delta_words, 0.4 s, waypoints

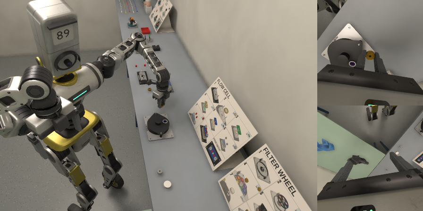R -265 521 402, 0 100 0, 55 0 84, 110. L 45 895 969, 0 100 1, 67 0 75, 23. Base. Camera 1833, 2 68 73, 100 -3 0

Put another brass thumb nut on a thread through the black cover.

R right 0 L left 33 down 18 near 25 ccw 8 close 23 B500500500
